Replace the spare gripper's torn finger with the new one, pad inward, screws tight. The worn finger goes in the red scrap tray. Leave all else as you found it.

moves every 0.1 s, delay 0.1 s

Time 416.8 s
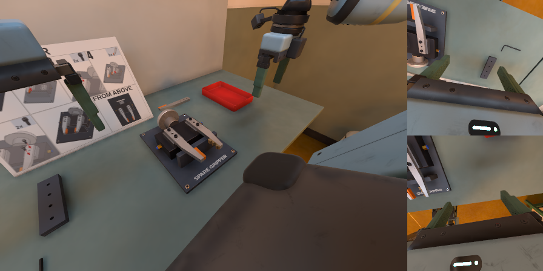C543 R545546348500600501572500570110e612506312 L448538284500600499429499429110e409500220 E455544

hold
B500499500
B501495500
B503489501
B505484501
B506480502
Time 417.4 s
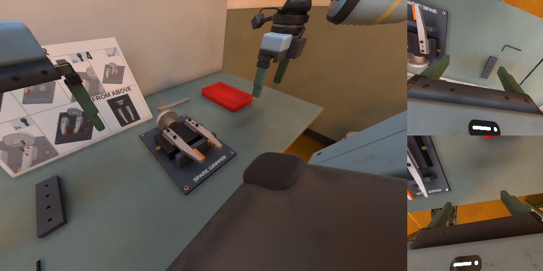C543 R545545348500600501572500570110e612506313 L448538284500600500429500429110e409501221 E455544

B506476502
B507472502
B508468502
B509466502
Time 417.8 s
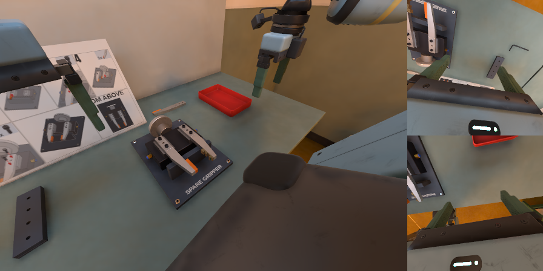C543 R545546348500600501572500570110e612506312 L448538284500600500429500429110e409500220 E455544

B510465502
B510464503
B510464503
B509465503
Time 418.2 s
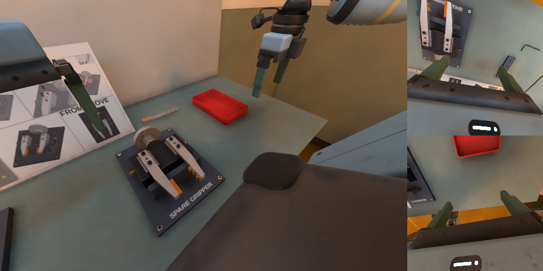C543 R545546348500600501572500570110e612506312 L448538284500600499429500429110e409500220 E455544

B509466502
B508468502
B508470502
B507474502
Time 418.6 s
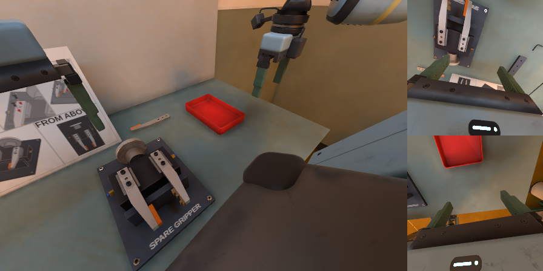C543 R545546348499600501572500570110e612506312 L448538284500600499429499429110e409500220 E455544

B506479502
B504483501
B503488501
B502493500
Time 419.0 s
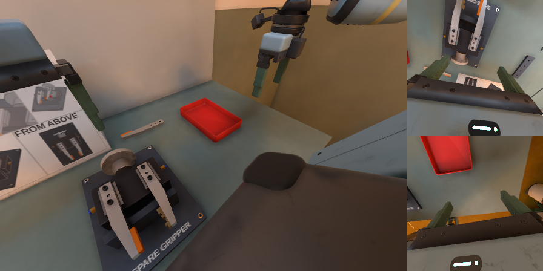C543 R545546348499600501572500570110e612506312 L448538284500600499429499429110e409500220 E455544

hold
hold
hold
hold
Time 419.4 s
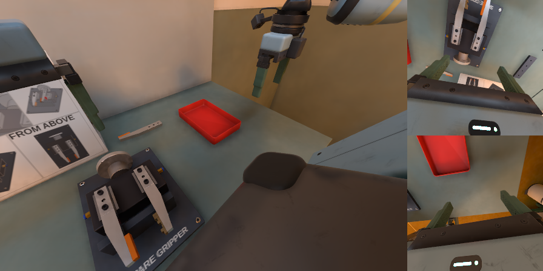C543 R545546348499600501572500570110e612506312 L448538284500600499429499429110e409500220 E455544

hold
E504499
E523496
E554490
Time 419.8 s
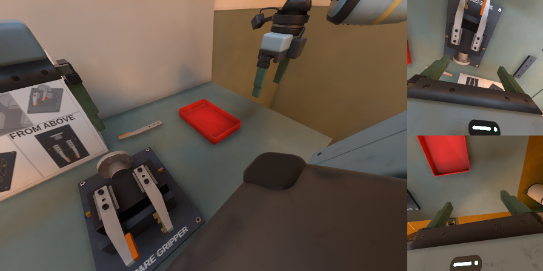C543 R545546348499600501572500569110e612506312 L448538284500600499429499430110e409500220 E455544

E588483
E613478
E624476
E616477
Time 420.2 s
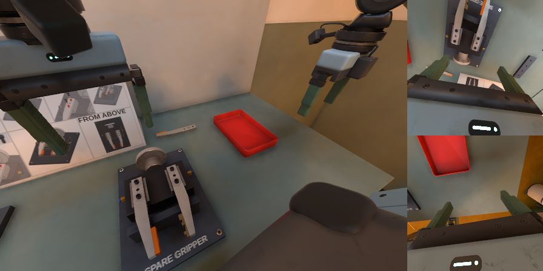C540 R579547328500600501590500544110e632507272 L467539296500600500411499455110e410502248 E473540

E592482
E557489
hold
hold
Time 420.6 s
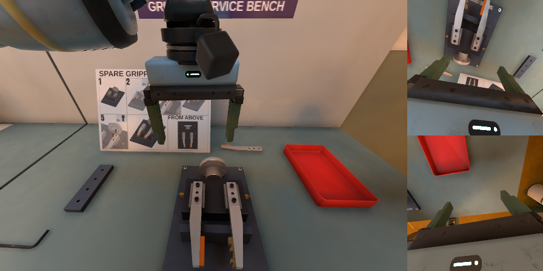C535 R613549284500600501600500502110e637509212 L498541303499600500400499497110e426503283 E498535

hold
hold
hold
hold
L505505500500523500460
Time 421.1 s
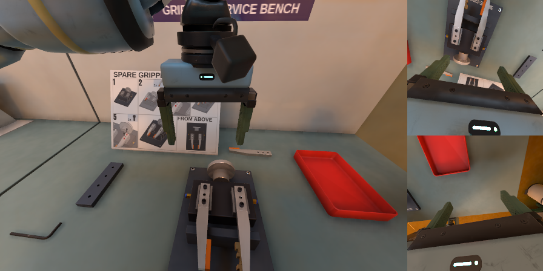C535 R615549280500600501600500499110e637509207 L501541303499600500400499500110e428503286 E500535

L509509500500546500460
L511511500500553500460e510517510
L511511500500554500460e510514508
L511511499501554500460e511515508
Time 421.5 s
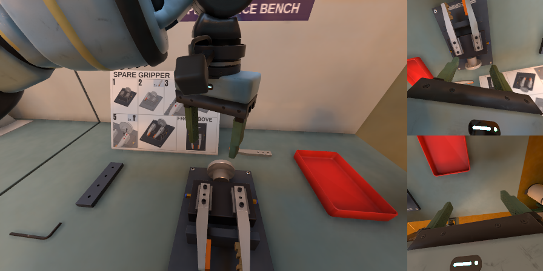C535 R615549280500600501600500499110e637509207 L504544303500600500420500560064e431509289 E500535

L512511499501554500461e511515507
L511511499500554500500e511516507
L511511499500554500500e509506503
L511511500500554500500e509502501
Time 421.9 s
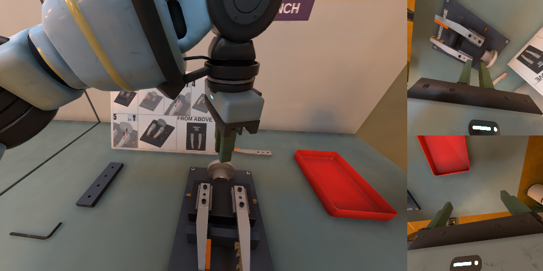C535 R615549280500600501600500499110e637509207 L509549303500600500489500599018e436516292 E500535

L512510499500554500500e511508503
L511511500500555500500e511514505
L511511500501555500500e510510503
L510512499501554500500e508504501
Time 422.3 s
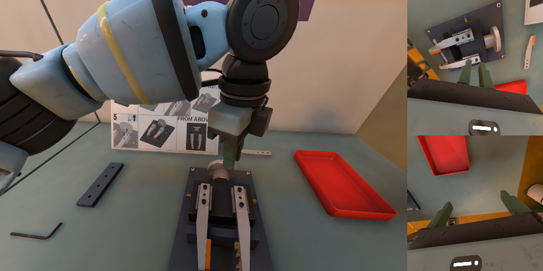C535 R615549280500600501600500499110e637509207 L514554303500600500566500575018e440519293 E500535

L510511499501554500500e507505501
L510511500500554500500e507509502
L509512500500554500500e506505501
L508512500500554500500e505502500
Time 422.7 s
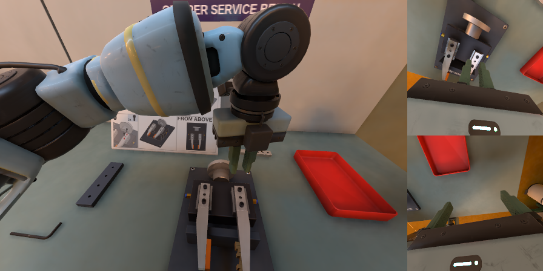C535 R615549280500600501600500499110e637509207 L519559302500600500600500503018e444522294 E500535

L506512499500554500500e505508502
L503514500501555500500e503515504
L501514500501551500500e500515504
L500509500500531500500e499508502
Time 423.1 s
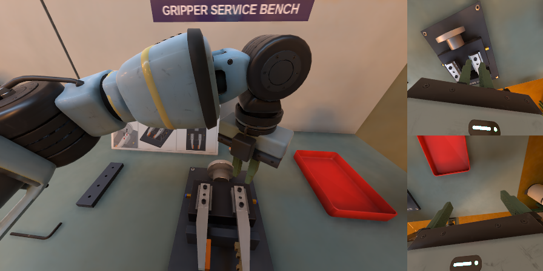C535 R615549280500600501600500499110e637509207 L521565302500600500571500429018e446525295 E500535

L500503500500511500500
hold
hold
L500505499500510500500
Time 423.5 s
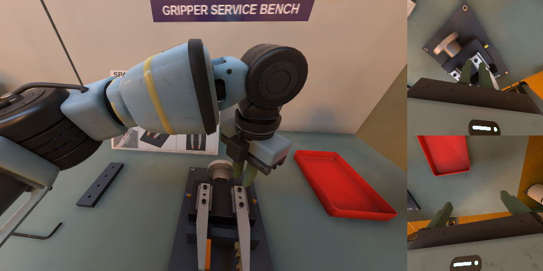C535 R615549280500600501600500499110e637509207 L521567302500600500557500418018e446528295 E500535

L499511498500520500500
L499514498500521500500
L500514499500518500500
L500513499499511500500
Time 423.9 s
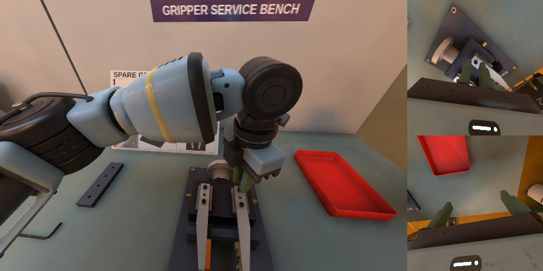C535 R615549280500600501600500499110e637509207 L521571301500600500534500406018e445531296 E500535

L500511499500504500500
L500506500
L500502500
hold
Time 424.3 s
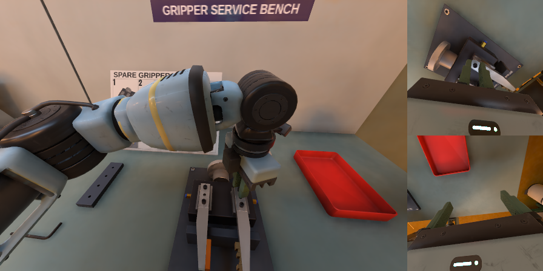C535 R615549280500600501600500499110e637509207 L521575301500600500527500404018e445534297 E500535

hold
L500501500499475500482e498495499
L500501500499450500500
L500501500500442500500
L500501501500441500500e499494499
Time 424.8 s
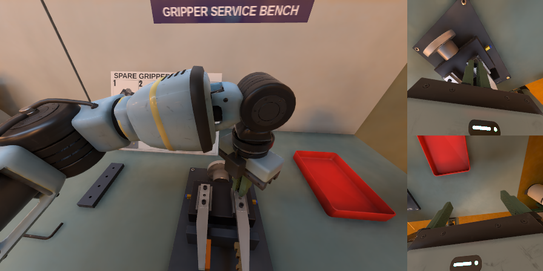C535 R615550281500600501600500499110e637509207 L521575301500600500568500427008e445533297 E500535

L500501500500440500500
L500501500500440500500e499490498
L500501500500441500500
L500500500500441500500
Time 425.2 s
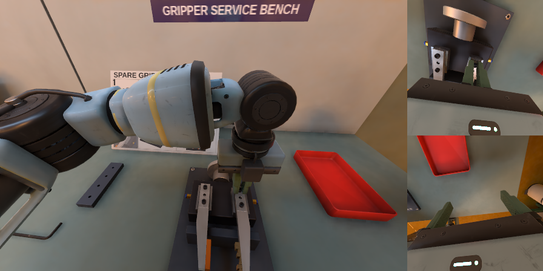C535 R615549280500600501600500499110e637509207 L520574301500600500600500507008e444529296 E500535

L500500500500441500500e499491498
L500500500500440500500
L501500500500440500500e501489497
L501500500500441500500
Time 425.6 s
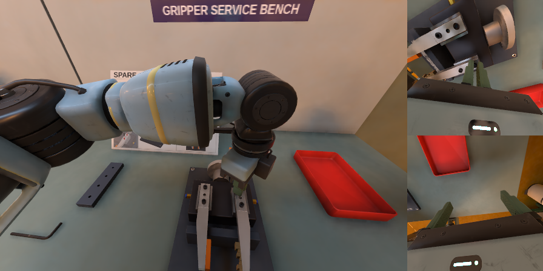C535 R615549280500600501600500499110e637509207 L520575301500600500556500583008e444526295 E500535

L501500500500441500500
L501500500500441499500e499490497
L501500500500441499500
L501500501500441500500e500486495
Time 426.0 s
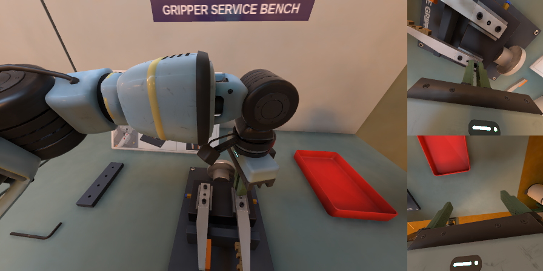C535 R615549280500600501600500499110e637509207 L520574301500600500471500596008e444521294 E500535

L501500501500441500500
L501500501500441500500
L501500501500441499500e501488495
L501500501500440499500
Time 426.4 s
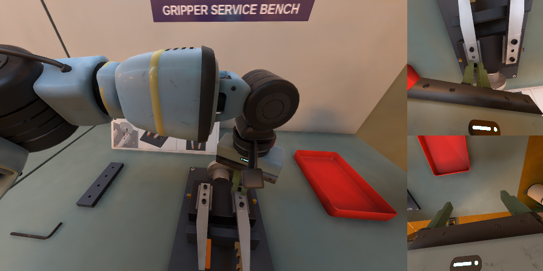C535 R615549280500600501600500499110e637509207 L520574301499600500407499537008e444516292 E500535

L501500501500440500500e502485493
L500500501500441500500
L500500501500441500500e503483491
L500500501500441500500
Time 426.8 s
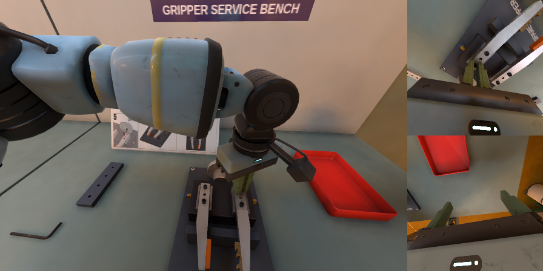C535 R615549280500600501600500499110e637509207 L520574301500600499413499451008e445510289 E500535

L500499501500441500500
L500499501500445500500e505483490
L500499501501465500500
hold
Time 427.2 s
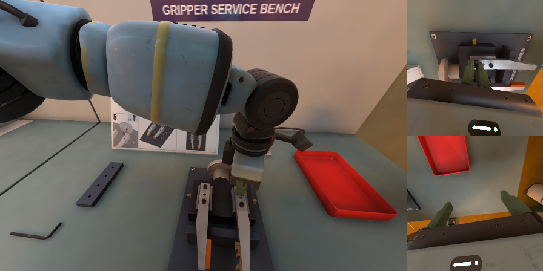C535 R615549280500600501600500499110e637509207 L520574301500600499477499403008e447503285 E500535

hold
L500499500500500500500
hold
L500499500500504500510
L500499500500525500500
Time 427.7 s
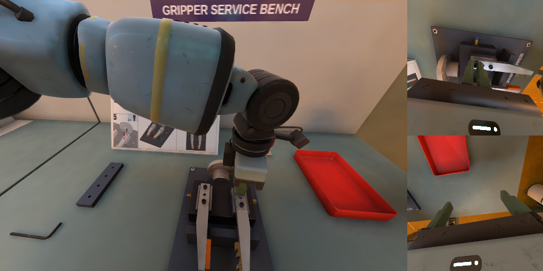C535 R615549280500600501600500499110e637509207 L520574301500600500481500402008e447502284 E500535

L500499500500547500500
L500501500500557500500e496517510
L500501500500559500500
L500500500501560501500e498514507
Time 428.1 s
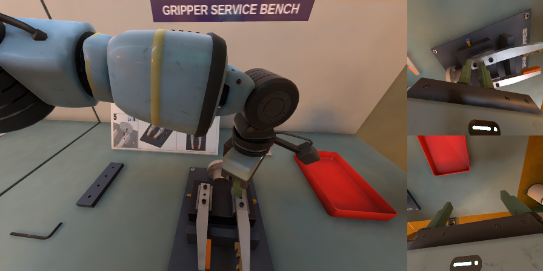C535 R615549280500600501600500499110e637509207 L521574301500600500430500428018e445507287 E500535

L500500500501559500500
L500500500500559500500e499512506
L499501500500559501500
L500501500500559501500
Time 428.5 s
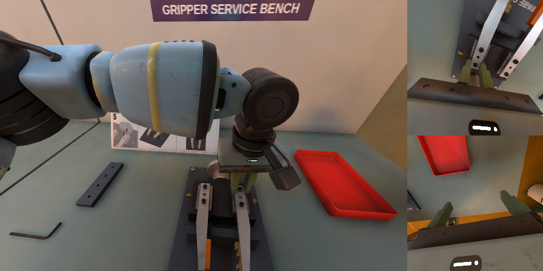C535 R615549280500600501600500499110e637509207 L520574301500600500401500510018e444513291 E500535

L500500500500560500500e499513505
L500500500500559500500
L500500500501559500500e500511504
L500500500501559500500
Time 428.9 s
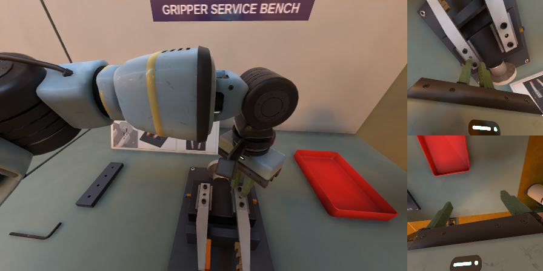C535 R615549280500600501600500499110e637509207 L520574301500600500446500584018e444519293 E500535

L500500500500559500500e500509503
L500501500500559500500
L500500500501559501500
L500500500501560500500e500508502
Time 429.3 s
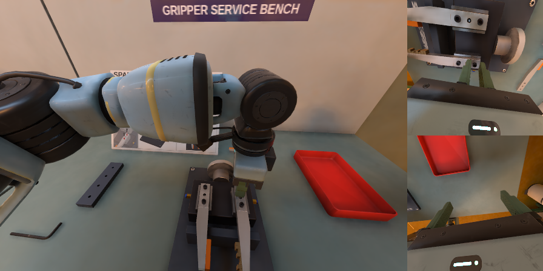C535 R615549280500600501600500499110e637509207 L520574301500600500531500595018e444524295 E500535

L500500500500559500500
L500500500500559500500
L500500500500560500500e502508502
L501500500501559500500
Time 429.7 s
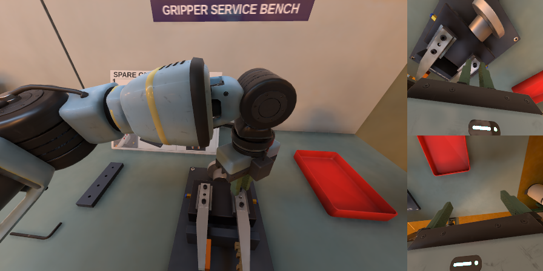C535 R615549280500600501600500499110e637509207 L520574301500600500594500535018e444528296 E500535

L500500500501559500500e501506501
L500501499500559500500
L500500500500559500500e501506501
L500500500501559500500
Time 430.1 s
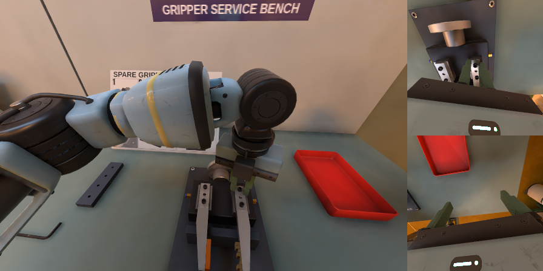C535 R615549280500600501600500499110e637509207 L520574301500600500586499449018e444531296 E500535

L500500500501555500500
L500500500500535500500e501503501
hold
hold
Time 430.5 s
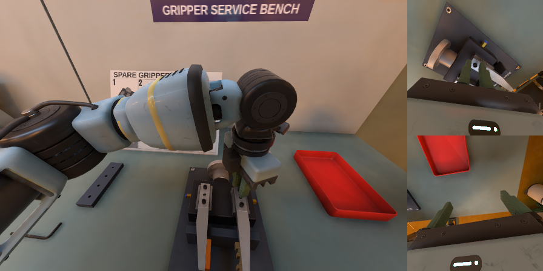C535 R615549280500600501600500499110e637509207 L520574301500600500528500404018e445534297 E500535

L500500500500500500500
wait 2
L500500500500475500482
L500500500500450500500e497489498
L500500500500441500500e497478496
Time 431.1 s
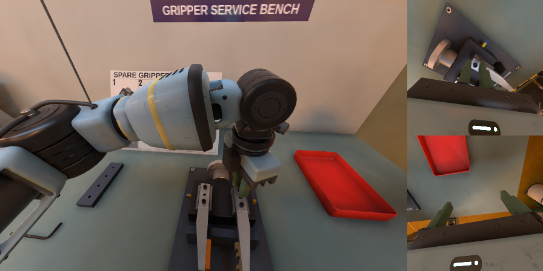C535 R615549280500600501600500499110e637509207 L521574301500600500541500409017e445534297 E500535

L500500500500441500500
L500500500500441500500e499487497
L500500500499441500500
L500500500499440500500e499489497
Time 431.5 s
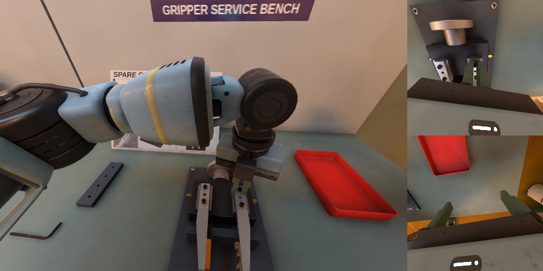C535 R615549280500600501600500499110e637509207 L521574301500600500597500474009e444526295 E500535

L500500500500441500500
L500500500500444500500
L500500500500447500500
L500500500500446500500
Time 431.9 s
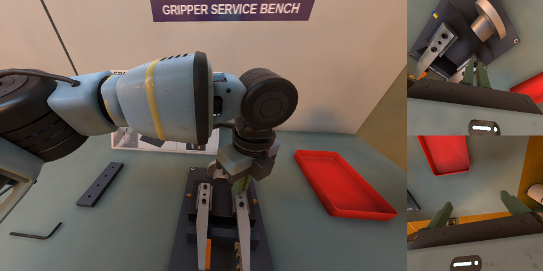C535 R615549280500600501600500499110e637509207 L520574301500600500582500558009e444522294 E500535

L501500500500443500500
L501500500499441500500e501489496
L501500500499441500500
L501500500500441500500e501487495
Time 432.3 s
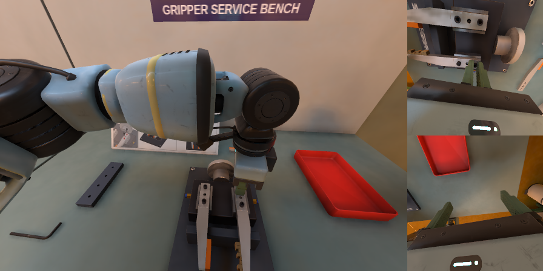C535 R615549280500600501600500499110e637509207 L520574301500600500511500599009e444519293 E500535

L501500500500441500500
L501500501500441500500e501486494
L501500501500441500500
L501500501500441500500e502484492
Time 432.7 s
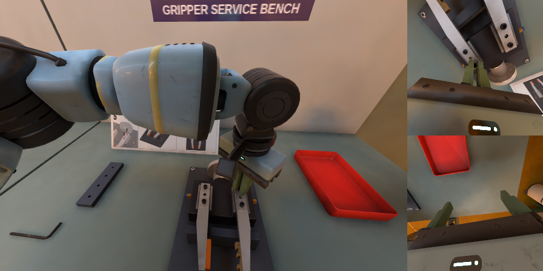C535 R615549280500600501600500499110e637509207 L520574301499600500429500571009e445513291 E500535

L501500501500441499500
L500500501501440500500
L500500501500441500500e504484491
L500500501500441500500
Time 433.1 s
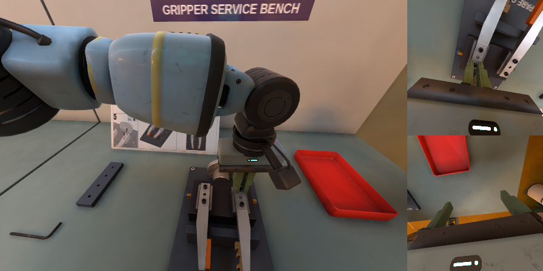C535 R615549280500600501600500499110e637509207 L520574301500600500401499489009e446507288 E500535

L500500501500441500500e506482488
L500500501500441500500
L500500501501442500500
L500500501501458500500e506487490
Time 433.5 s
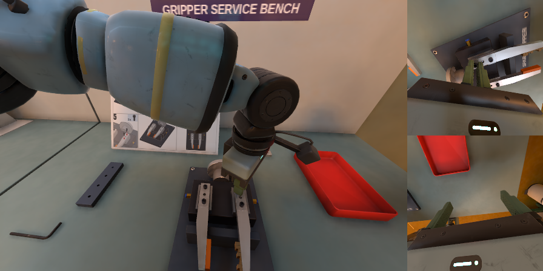C535 R615549280500600501600500499110e637509207 L520574301500600499446499416009e448500283 E500535

L500500500500482500500
hold
hold
L500500500500525500510e493515512
